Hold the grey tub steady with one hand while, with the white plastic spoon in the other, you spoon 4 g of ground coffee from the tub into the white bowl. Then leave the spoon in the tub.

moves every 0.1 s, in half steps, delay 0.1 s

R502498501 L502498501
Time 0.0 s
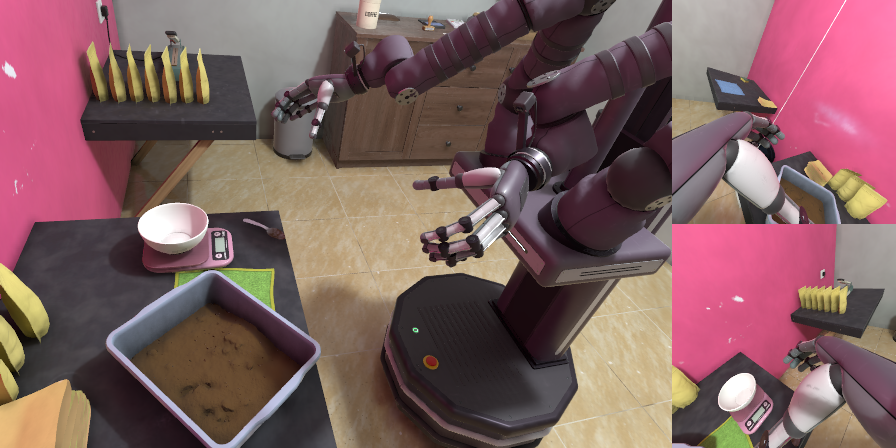C538 R492603470447569450437508577114t515476637i521609641m504609641r487610636l472611618e614518459 L542584373411544505506501600114t515524637i521391641m504391641r487390636l472389618e660503390

R502502501 L501502503
R502512501e500514500 L502512501e500514500
R501528503e500530500 L501526503e500530500
R501544503e500544500 L502542501e500544500
R501554503e496552498 L501552503e494550499
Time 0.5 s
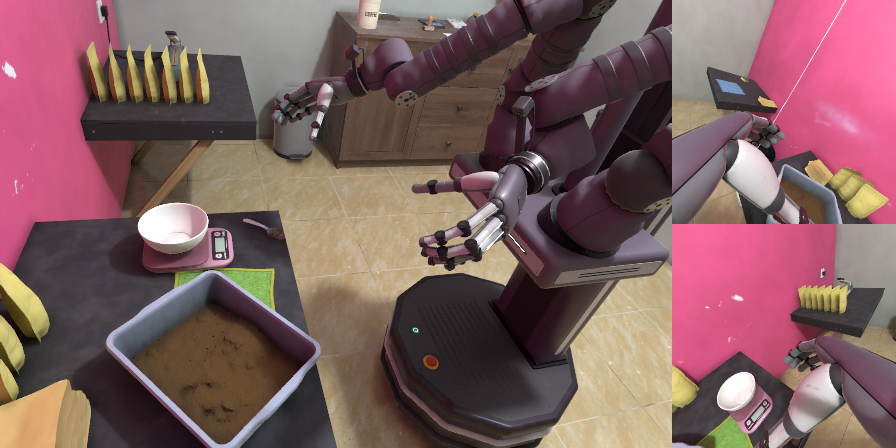C538 R492606470448569450437508577114t515476637i521609641m504609641r487610636l472611618e614520459 L542587373411545505506501600114t515524637i521391641m504391641r487390636l472389618e660505390

R502560501e495554497 L502560501e490552497
R502558501e495554497 L501558503e490552497
R502552501e498552499 L504552502e496550498
R503546504e500548500 L503546504e500550500
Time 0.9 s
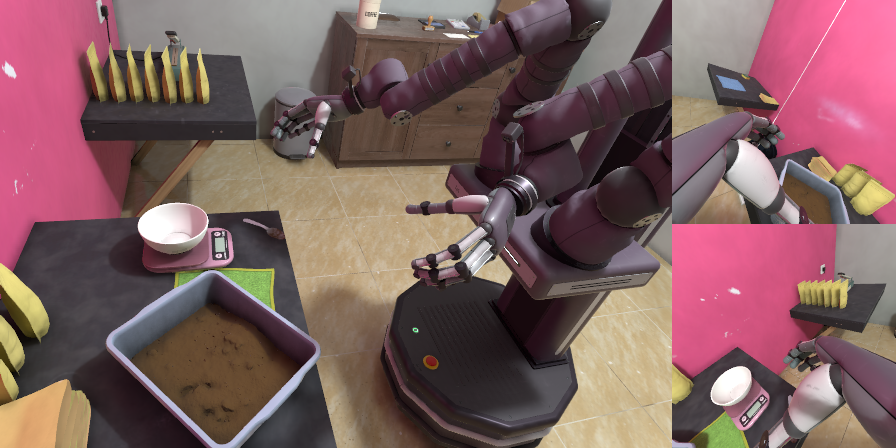C538 R492618470447569450437508577114t515476637i521609641m504609641r487610636l472611618e613532458 L542599373411544505506501600114t515524637i521391641m504391641r487390636l472389618e658516389

R503544504e502548501 L501544503e502550501
R501546503e500550500 L501548503e500550500
R502548501e500550500 L502548501e500550500
R502548501e500550500 L502548501e500550500
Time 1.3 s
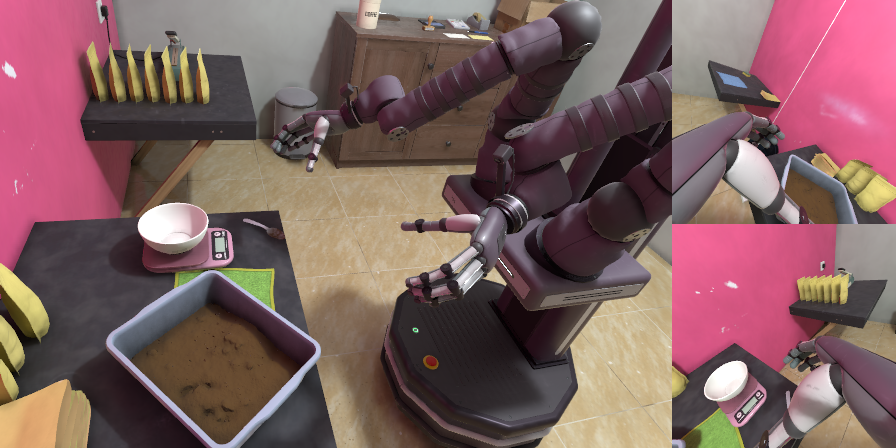C538 R492626470447569450437508577114t515476637i521609641m504609641r487610636l472611618e613541458 L542607373411544505506501600114t515524637i521391641m504391641r487390636l472389618e659525389

R502546501e500550500 L502546501e500550500
R501548503e500550500 L501546503e500550500
R501544503e501548503 L501542503e504550502
R501532503e504542505 L502532501e512546504
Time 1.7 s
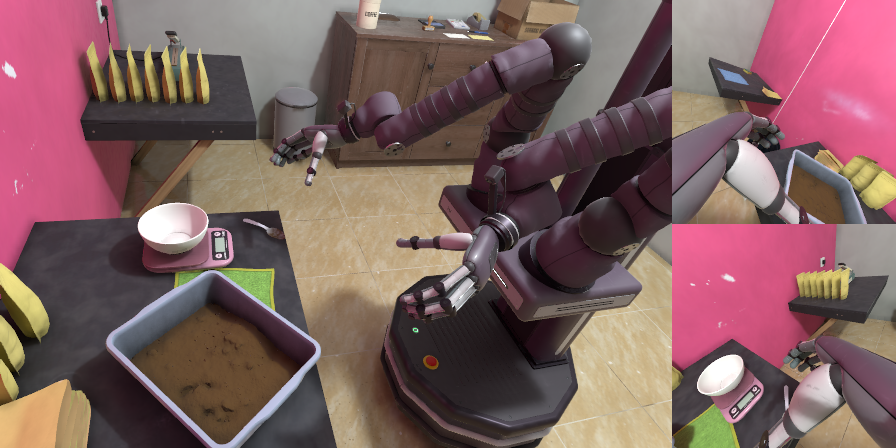C538 R492635470447569450437508577114t515476637i521609641m504609641r487610636l472611618e613550458 L542616373411544505506501600114t515524637i521391641m504391641r487390636l472389618e659534390

R502516501e504526505 L502516501e510530503
R502504501
hold
hold
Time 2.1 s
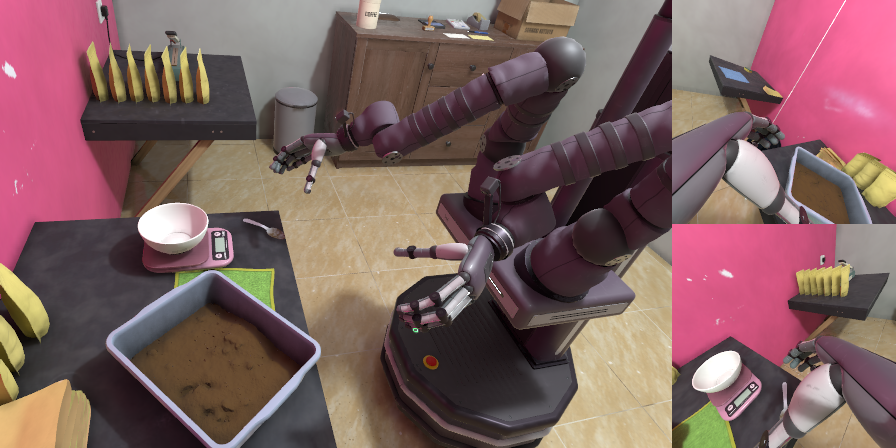C538 R492638470447569450437508577114t515476637i521609641m504609641r487610636l472611618e614553459 L542619373410544505506501600114t515524637i521391641m504391641r487390636l472389618e660538390

hold
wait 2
Rr500499500
Ri501500500m501500500r500482500l499493503
Ri502500500r501445486l499461507
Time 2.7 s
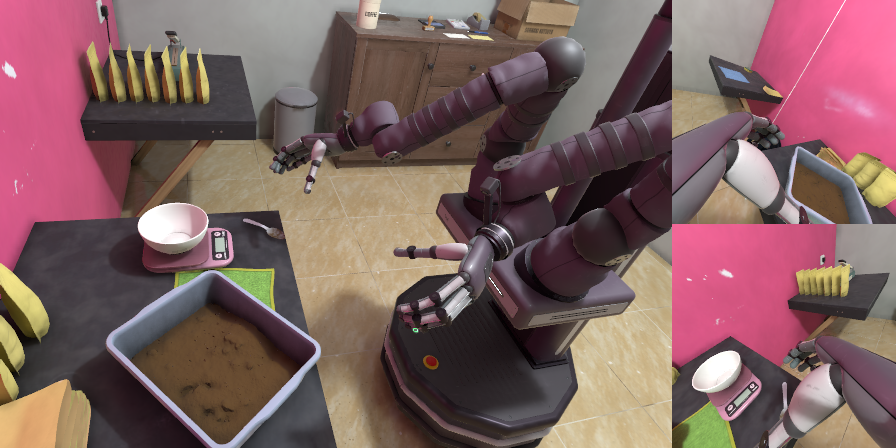C538 R492638470447569450437508577114t515476637i521609641m504609641r487609636l472611618e614553459 L542619373411544505506501600114t515524637i521391641m504391641r487390636l472389618e660538390

Ri502500500m502500500r503427451l503426484
Rr503450442l507432448
Ri501500500r502481459l503466444
Rr501497486
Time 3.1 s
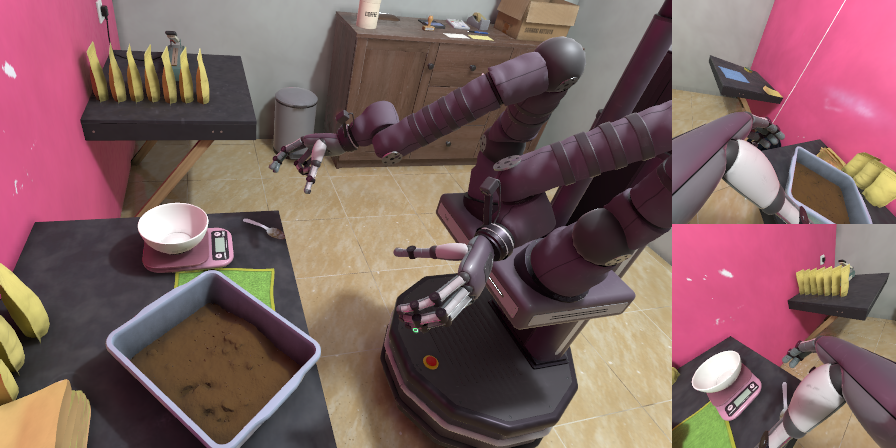C538 R492638470447569450437508577114t515475637i523609641m506609641r491533579l476528575e614553459 L542619373411544505506501600114t515524637i521391641m504391641r487390636l472389618e660538390

Rr501499492l502502490
Rl500501495
Rl500501496 Lr500501500
Li501500500m501500500r500518500l499507503
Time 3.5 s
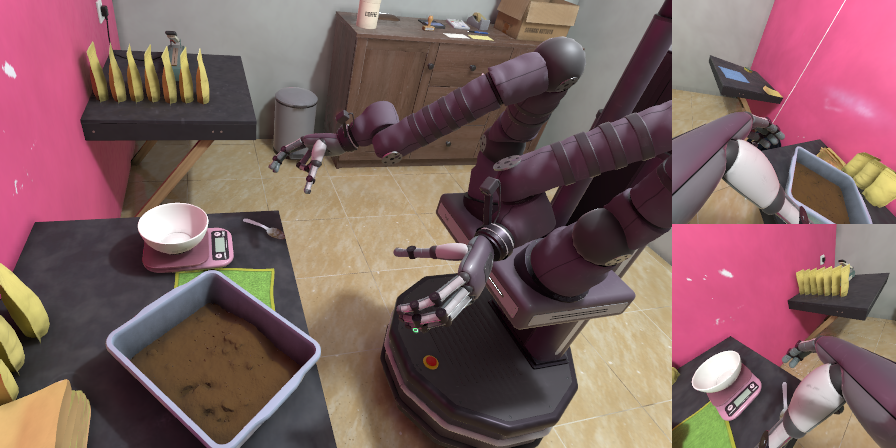C538 R492638470447569450437508577114t515475637i524609641m506609641r491532571l478531563e614553459 L542619373411544505506501600114t515524637i521391641m504391641r487390636l472389618e660538390

Li502500500r501555486l499539507
Li502500500m502500500r503573451l503574484
Lr503550442l507568448
Li501500500r502519459l502534444
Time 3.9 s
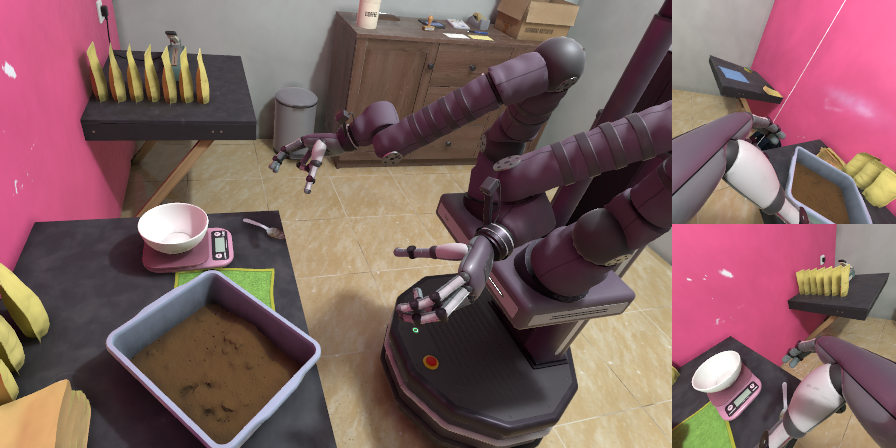C538 R492638470447569450437508577114t515475637i524609641m506609641r491532571l478531563e614553459 L542619373411544505506501600114t515525637i523391641m506391641r490466590l474466599e660538390

hold
Lr501501492l502499490
Rt500504502i500496500m500495500 Lt500496502i500505500m500505500l501498495
R497502501504494497500t500511502i500488500m500488500 L498502499496508500500t500489502i500512500m500512500r500499496
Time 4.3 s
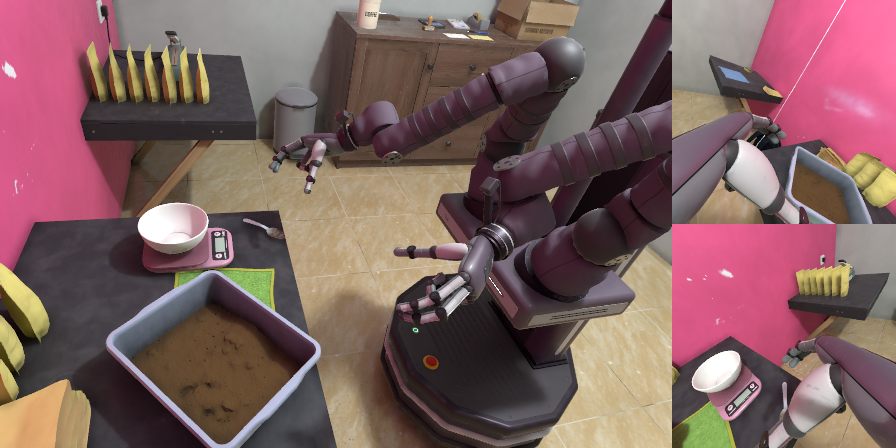C538 R492638470447569450437508577114t515475637i524609641m506609641r491532571l478531563e614553459 L542619373411544505506501600114t515525637i524391641m506391641r491468573l478470566e660538390

R494506504507486495500t500511502i500488500m500488500 L493506496490516497500t500489502i500512500m500512500
R488510505514478491500t500514501i500489500m500488500 L488510494485526494500t500486501i500511500m500512500
R486512506517472489500t500513500i500488500m500488500 L482512491480534494500t500487500i500512500m500512500
R484514505521466486500t500511500i500488500m500488500 L479514489476540494500t500489500i500512500m500512500
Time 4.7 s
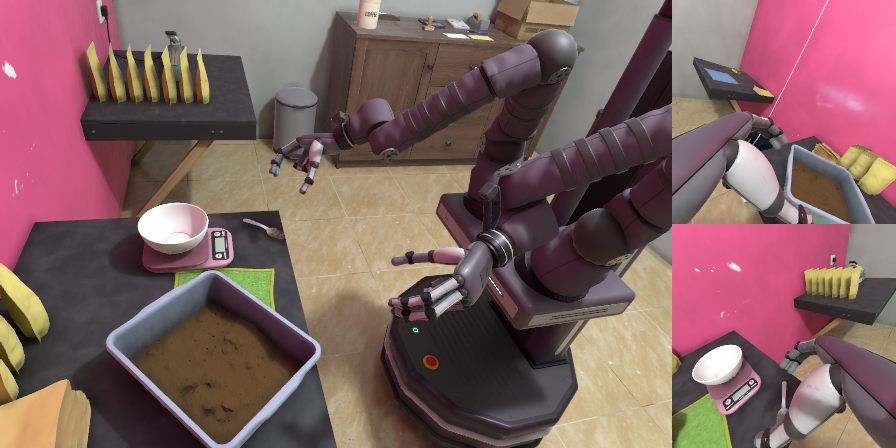C538 R490640470455574450431506572087t515491640i524594641m506594641r491532571l478531563e611551463 L540621372412547512517507598087t515509640i524406641m506407640r491468570l478468563e660538390

R481516506522462484500t500509500i500488500m500488500 L477518488471544494500t500491500i500512500m500512500
R481518506523460485500t500512500i500488500m500488500 L475518487470544493500t500488500i500512500m500512500
R479518505523460487500t500511500i500488500m500488500 L475520487469544495500t500491500i500503499m500503499r500500499l500500499
R481518506522458489500t500508500i500488500m500488500 L474518489468542497500t500501500i500503500m500503500
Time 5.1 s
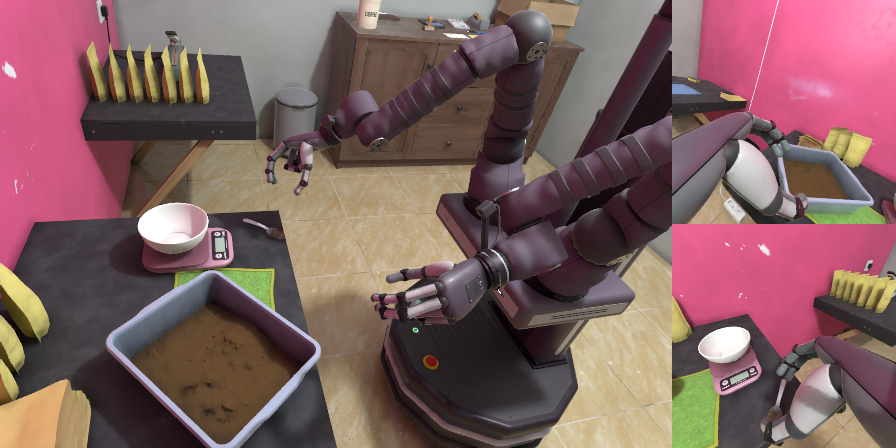C538 R488645471476585454415504552052t515508640i524575641m506575641r491532571l478531563e600546479 L536625370421555527546524586055t515492640i524423640m506423640r491468570l478468563e655539387

R481518506520458488500t500505500i500488500m500488500 L474520489468542497500t500502500i500503500m500503500
R481518506519456489500t500504500i500494500m500495500 L473520491465540498500t500500499
R482520504519456489500t500506500i500496500m500496500 L471520490464540500500t500495500i500502500r500500501l500500501
R480518503518454491500t500507500 L471520490463540501500t500486499i499506499m500506499r500500499l500500499
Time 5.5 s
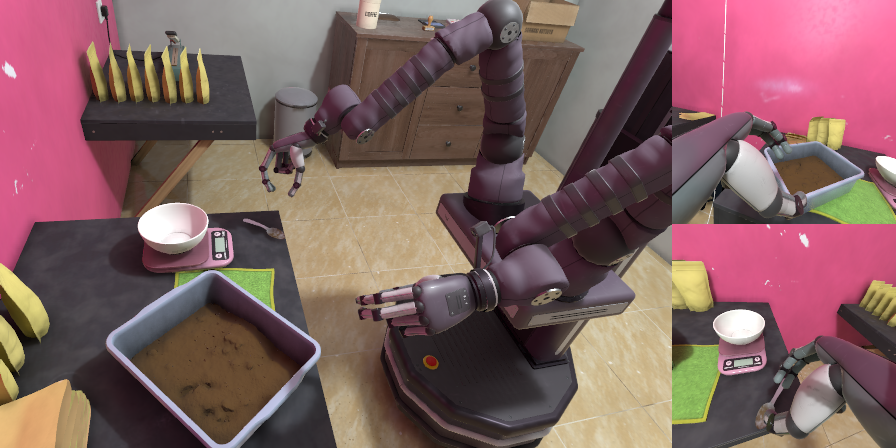C538 R485649472492591460405505531037t515514640i524565641m506565641r491532571l478531563e592545491 L532629369429562534564537567053t515493639i524425641m506425640r491468570l478468562e650540384

R480518503517454493500t500501499i500497499m500496499r500501499 L473520491463538501500t500499500i500500501m501500500r500500501l500500501
R482518504516454495500t501511497i499492497m500492497r500501497l500501498 L473520491461538502500t500495499i500503499m500503499r500500499l500500499
R482520504515454497500t500504499i500498499m500499499r500500499l500501500 L472520493461536502500t500505500i501497500m500497500r500500501l500500501
R482520504513454496500t500510498i499497499m500498499r500500498l500501498 L471520492460536504500i500498500m500498501
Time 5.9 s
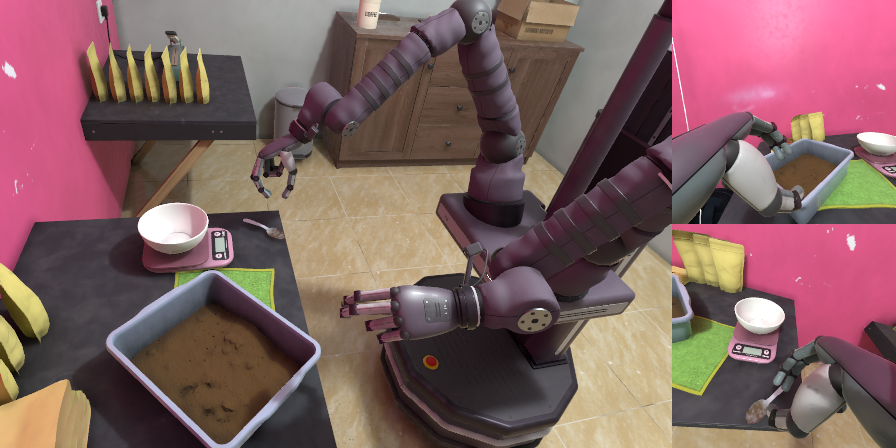C538 R482654473508596473400508500020t516524638i523558639m506559639r491532569l478532561e580549511 L526634367438571534578551536043t515486639i524428640m506428640r491468570l478468562e641543378

R483520503513454496500t499497502i500505502m500505502r500500502l500500501 L471522492460534504500
R485520503511452497500l500499501 L472522493459534506500
R486520502510452498500i501504501 L472524493457534505500
R485522503508452497500t500498500 L472524493457532505500
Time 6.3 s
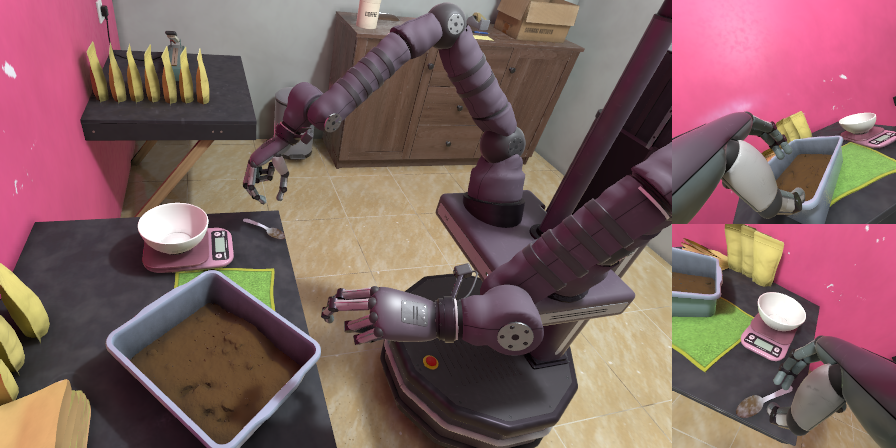C538 R480657474516597483404511475027t515522640i523563641m506563640r491532570l478532562e573555519 L522638365443577528581558508049t515490639i523426641m507425641r491468570l478468563e635546375

R486522502507452499500 L471522494457532505500
R485522503507452499500 L472522493457532505500
R486522502506450501500e459560535 L472522493457532505500
R486522502504450502500 L472524493457532505500
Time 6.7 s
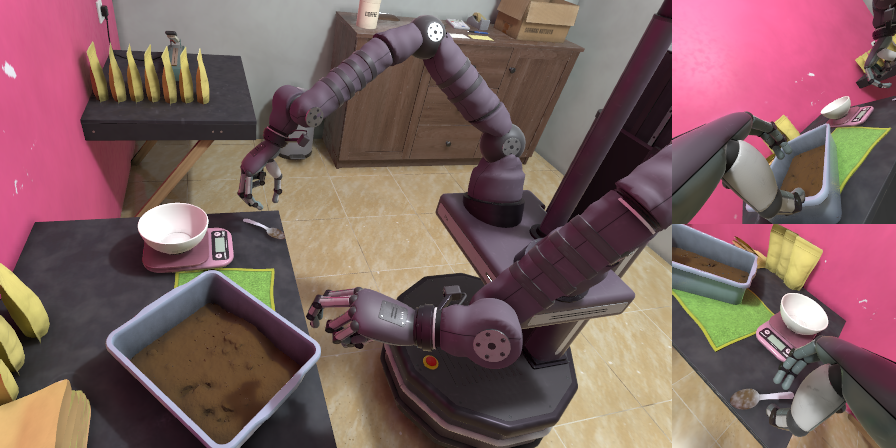C538 R477662475520598495418514445028t515520640i524564640m506564641r491532571l478531563e563567528 L516643363446582516577557472050t515490639i523426641m507425641r491468570l478468563e628551372

R487522504504452502500 L471524494457532505500
R488520505501454503500 L471522494459530506500
R489518503501458503500 L474522493461528505500
R492516503501464503500 L479518496467524503500
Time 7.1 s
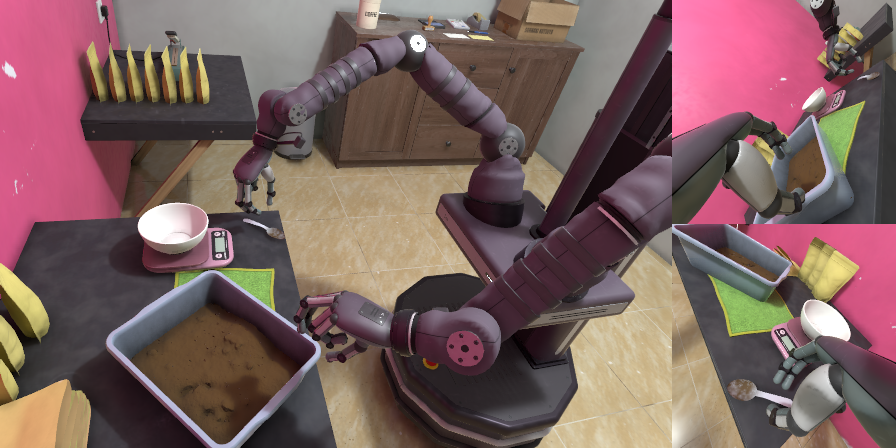C538 R474666476519598502437514424028t515520640i524564640m506564641r491532571l478531563e557577532 L510648361445584505568548444050t515490639i523426641m507426641r491468570l478468563e622555370

R493514501501470503500 L484514496474520502500
L490506497484512501500
R499502502500492500500 L496502498493506501500
R502498501
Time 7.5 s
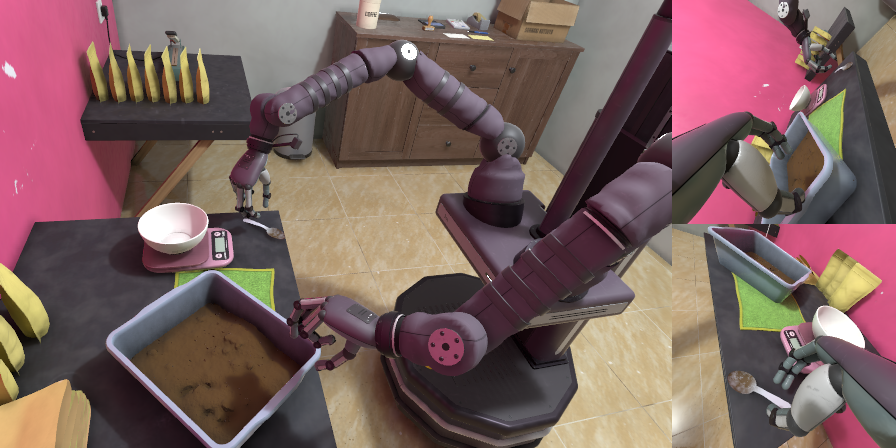C538 R473668476518598505447514416028t515520640i524564640m506564641r491532571l478531563e555582532 L508650360445583500562540433050t515490639i523426641m507426641r491468570l478468563e620556369

hold
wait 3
L504498502
R502496501
hold
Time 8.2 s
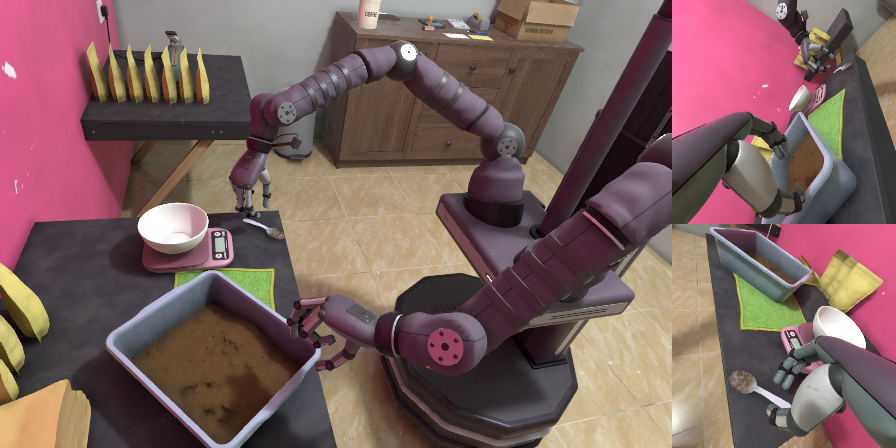C538 R473668476518598505447514416028t515520640i524564640m506564641r491532571l478531563e555582532 L508650360445583500562541433050t515490639i523426641m507426641r491468570l478468563e620556369

L502496501
hold
hold
R501508498 L502506501t500497500i500505500m500505500
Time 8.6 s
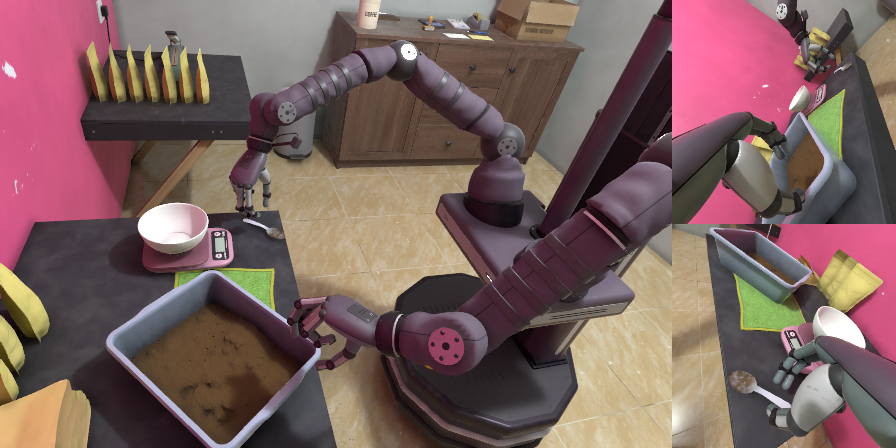C538 R473668476518598505447514416028t515520640i524564640m506564641r491532571l478531563e555582532 L508650360445583500562541433050t515490639i523426641m507426641r491468570l478468563e620556369

R501518498 L500516500t500496500
R499530497500498500500 L501530498i500505500m500506500
R499536497 L501536498i500505500m500505500
R498536499 L501538498t500499500
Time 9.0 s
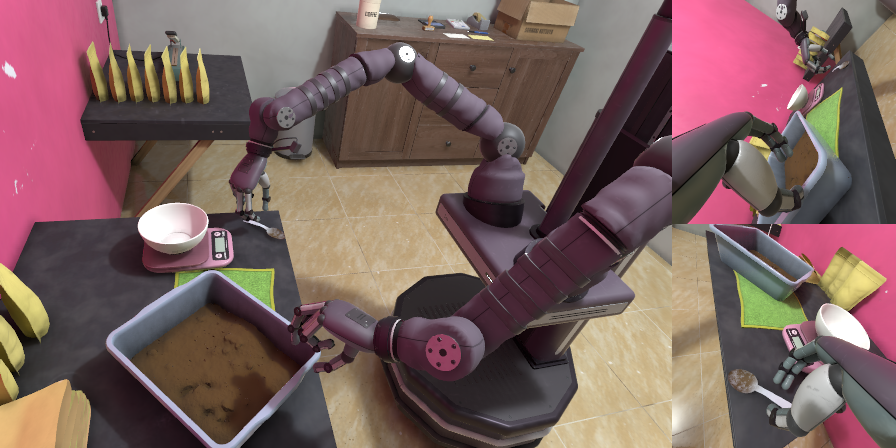C538 R473672476518598505448514416028t515520640i524564640m506564641r491532571l478531563e553584532 L508654360445583500562541433039t515486639i523432641m507433641r491468570l478468563e618558368

R500530500 L500536500t500497500
R500524500 L500532500t500496500
R503520499 L502528501t500497500i500502500m500502499r500500499
R502516501 L502524501t500492499i500505499m500505498r500500497l500500497
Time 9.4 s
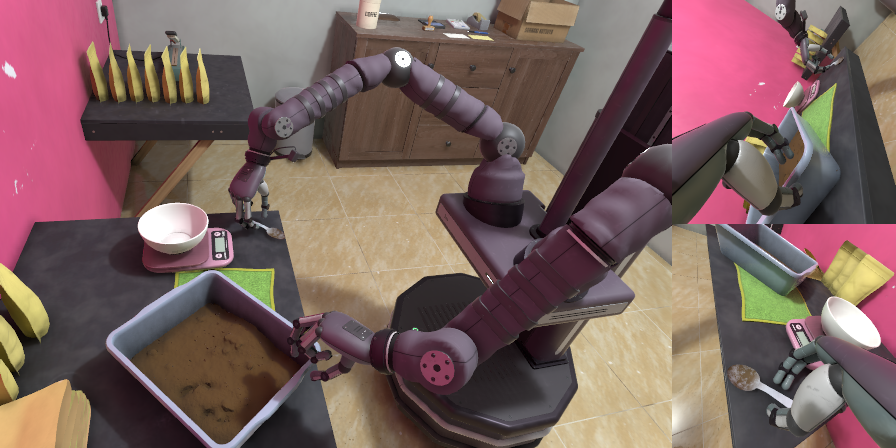C538 R472677475518598505448514416028t515520640i524564640m506564641r491532571l478531563e552586532 L508660360445583500562541433034t515483639i523435641m506434641r491468570l478468563e616560367

R502510501 L502516501t499499500i500499500m500499500r501500500l500501500
L502508501i500498500r500500501l500500501
Lm500497501
hold
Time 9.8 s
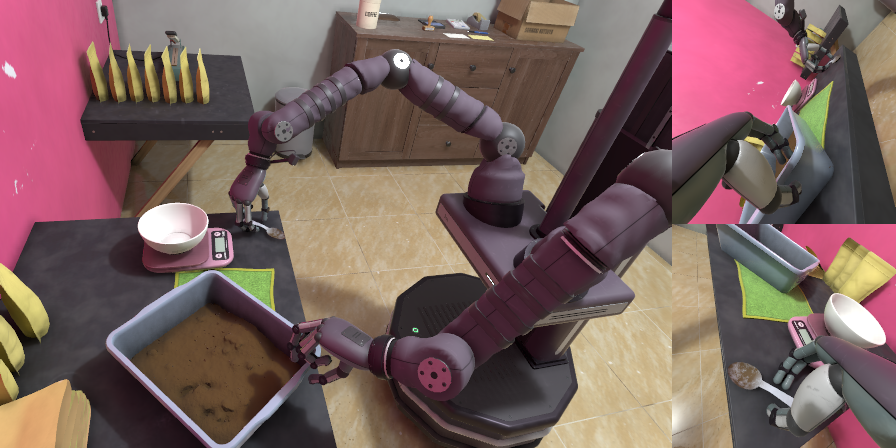C538 R472679475518598505448514416028t515520640i524564640m506564641r491532571l478531563e552587532 L508663360445583500562541433031t515481639i523435640m507434640r491468570l478468563e614562366

hold
R502502501
hold
R502502501
R502502501
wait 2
Rt500505500i500495500m500496501 Lt500495500i500504500m500505500
hold
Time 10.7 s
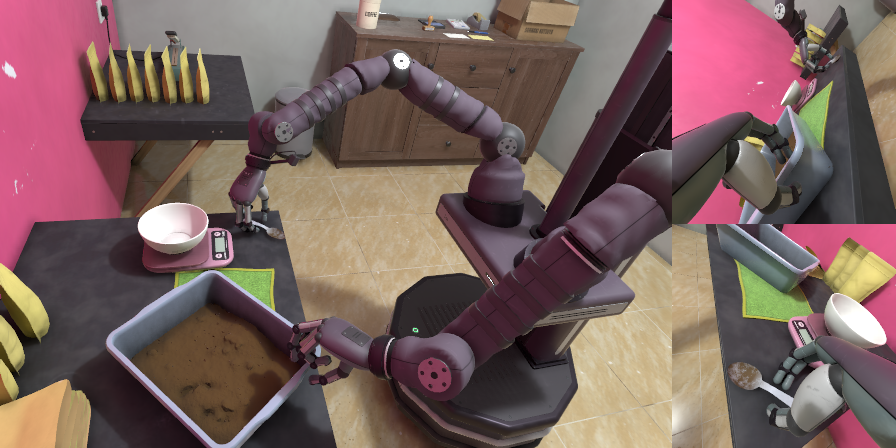C538 R472679475518598505448514416028t515520640i524563640m506563640r491532571l478531563e552587532 L508663360445583500562541433032t515482639i523435640m507434640r491468570l478468563e614562366

Rt500505500i500495500m500496500 Lt500495500i500505500m500505500
Rt500504500i500495500m500495500 Lt500496500i500505500m500505500
Rt500504500i500495500 Lt500496500i500505500m500505500
Rt500504500i500495500m500496501 Li500505500m500505500
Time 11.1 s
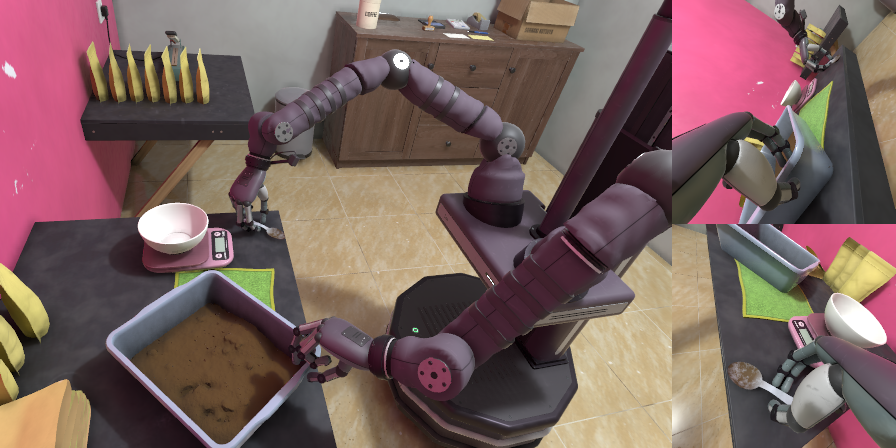C538 R472680475518598505448514416014t515527640i524556641m506556640r491532571l478531563e552588532 L508663360445583500562541433018t515475639i524442640m507442641r491468570l478468563e614562366

Rt500504500i500495500m500496501 Lt500496500i500505500m500505500
Rt500504500i500495500m500496500 Lt500496500i500505500m500505500
Rt500501500i500499500m501500500 Lt500496500i500505500m500505500
Rt500508497i499497498m500498498r500500498l500500499 Lt500496500i500505500m500505500
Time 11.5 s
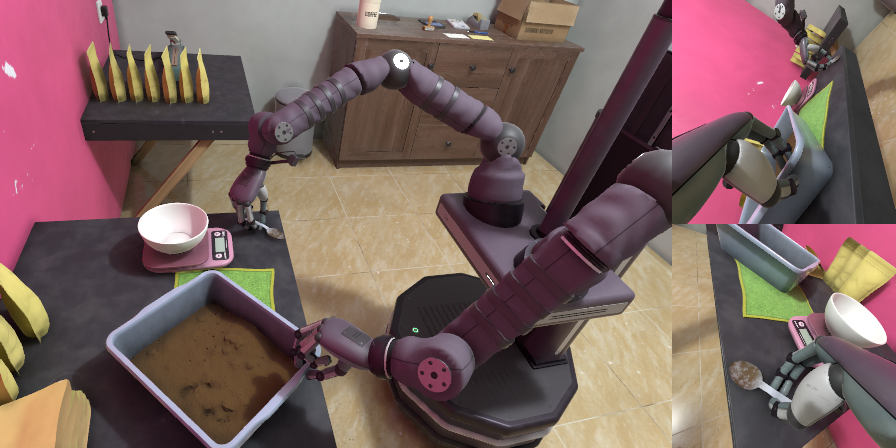C538 R472680475518598505448514416008t515529640i524551641m506552641r491532571l478531563e552587532 L508663360445583500562541433009t515471639i524447641m507447641r491468570l478468563e614562366

Rt501516495i498495497m500495497r500500496l500500497 Lt500496500i500501500m500505500
Rt502520493i498492496m499491496 Lt501494498i499503498m500503498r500500499l500500499
Ri498492497r500500496l500501497 Lt501487496i498506497m499505496r500500496l500500497
Rt501513496i498492497m499492497r500501496l500501497 Lt502481493i498509495m499508494
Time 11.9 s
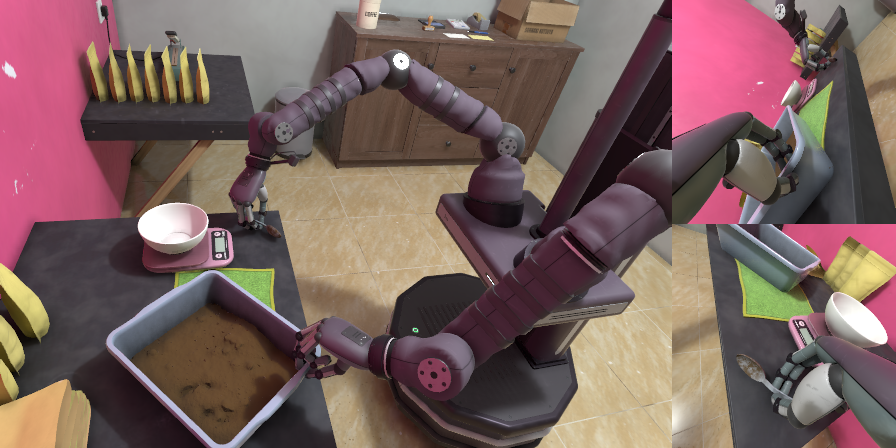C538 R473680475518598505448514416000t515536638i523549639m506550639r491533567l478531560e552588532 L508663360445583500562541433004t515469640i524450641m507451641r491468570l478468563e614562366

Rl500501497 Lt501483494i498509496r500500496l500500497
Ri498492497r500501497l500501497 Lt501483495i498509497m499509496r500499496l500499497
Rt501515496i498492497r500501497l500501497 Lt501484495i498509497l500499497
Lr500499497l500499497
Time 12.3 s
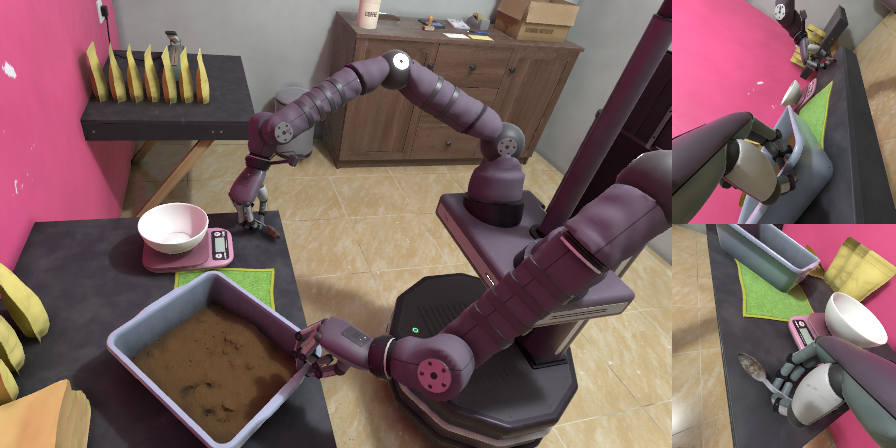C538 R473680475518598505448514416000t515535638i523549640m505548639r491534562l478533556e552588532 L508663360445583500562541433000t516466639i523451640m506451640r491467564l478467558e614562366

Rt502515495m500493497r500501497l500501497 Lr500499497l500499497
hold
R502490501i499491496r499501498l500501498 Lr500499497l500499497
R502476501
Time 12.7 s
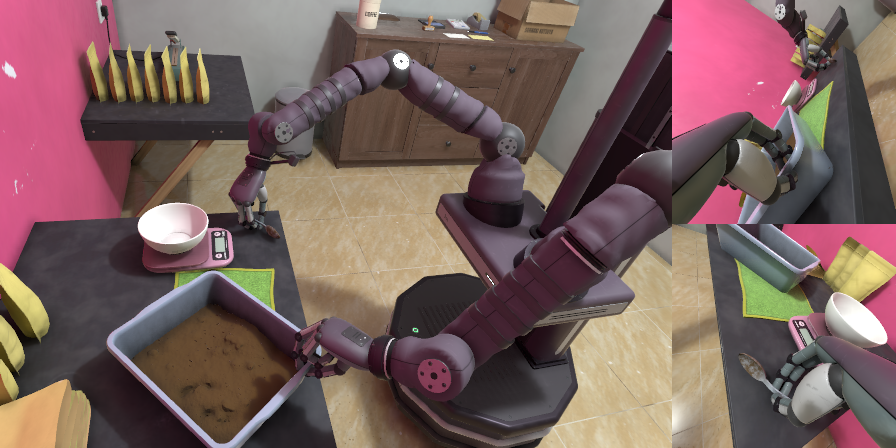C538 R473680475518598505448514416000t515536639i523549640m506549640r491535559l478534552e552587532 L508663360445583500562541433000t516467639i524451640m505452640r491466560l478466555e614562366

R502452501
R501428498 Lt500483495r500498499l499499499
R502412492501496503500
R503408481503490508500
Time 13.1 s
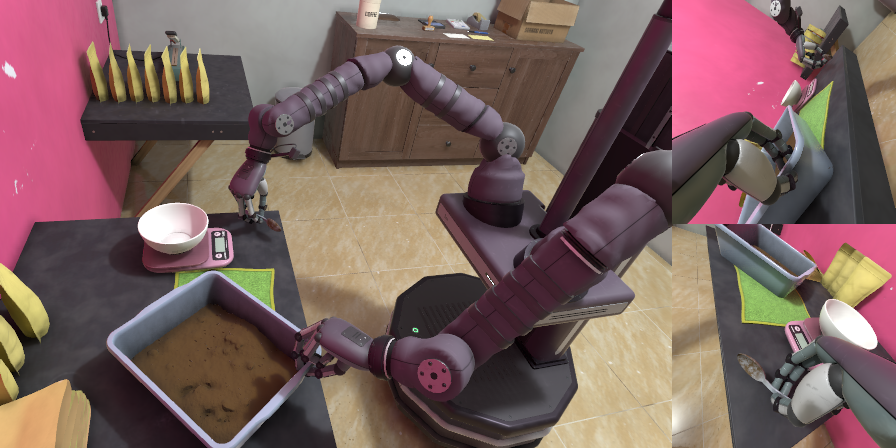C538 R473671475518598505448514416000t515536639i524548640m506549640r490536558l478535552e554582531 L508663360445583500562541433000t515467639i524451640m505452640r491464558l477465552e614562366

R505408464504480513500 L504498502
R507412443507468522500 L506498505
R509414421510458528500e510472471 L511498510
R512416407512452533500 L515498514
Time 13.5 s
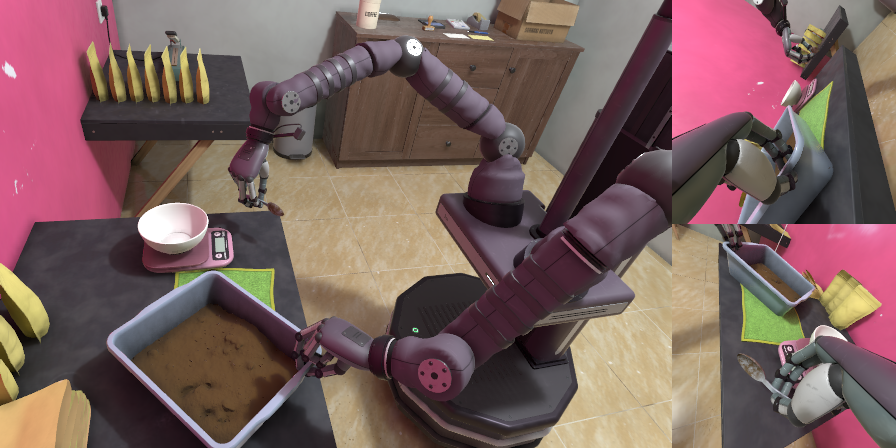C538 R472655468507599510459512409000t515536639i524548640m506549640r490536558l478535552e557576528 L508663360445583500562541433000t515467639i524451640m505452640r491463558l477465552e614562366

R513418401513448536500 L519498516
R513420396514446539500 L519498519
R513426396516446540500 L521498520
R513432396516446540500 L521498520
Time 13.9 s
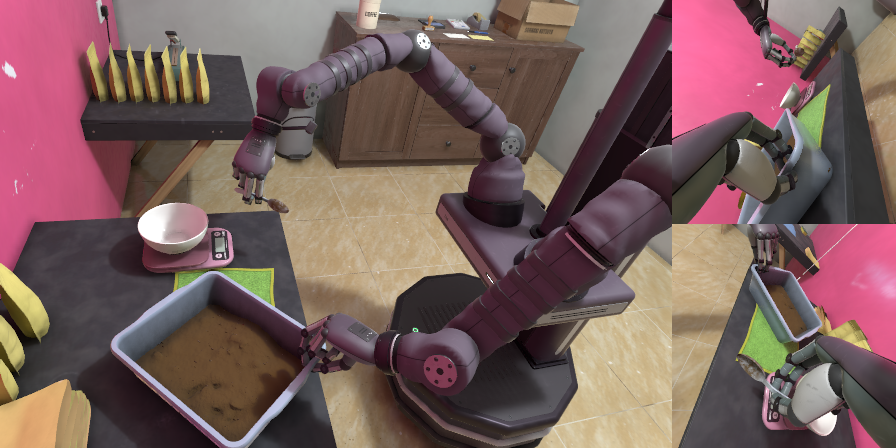C538 R473640450480597516487514402000t515536639i524548640m506549640r490536558l478535552e559571520 L511663363445583500562541433000t515467639i524451641m505452640r491463558l477465552e616560367

R512440398517446538500 L519498519
R512448398517446538500 L519498521
R511456400518446539500t500515495m500492496r500501499l499501500 L519498519t499484494i497510495m500507496
R510466402520446540500 L520498522
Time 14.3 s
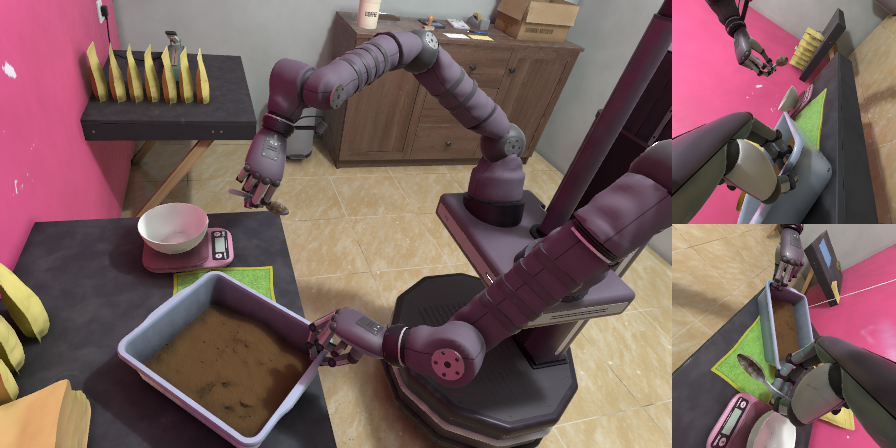C538 R474630432453587514516525404000t515536639i524548640m506549640r490536558l478535552e559569511 L514663366444583500562541433000t516467639i524451641m505453640r491463558l477465552e618558368

R510476402520446540500 L519498519
R510486402520446540500 L514498516
R509494403520446540500e492522446 L511496510
R509504403523448539500
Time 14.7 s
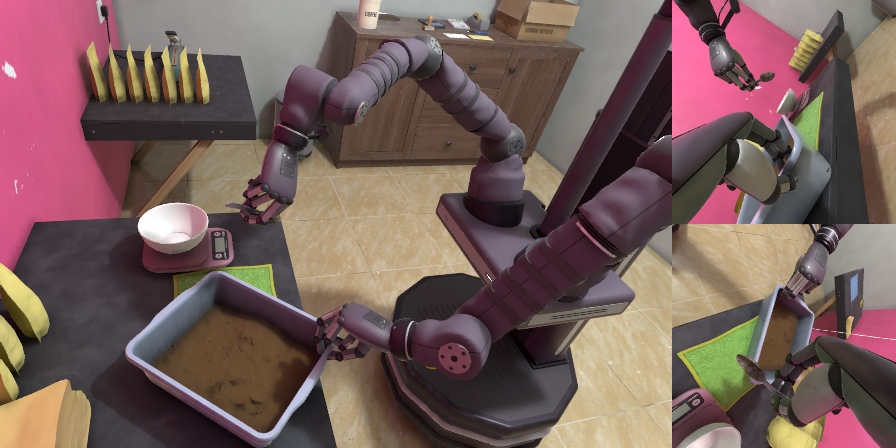C538 R474625413430571504538543418000t515536639i524548640m506549640r490536557l477536552e559571501 L517664369444583500562541433000t516466639i523450640m506453639r491463558l477465552e619556369

R508512405523448539500
R507520403523448539500 Lt498484495m500506498
R505530406525448540500
R504538405526448538500
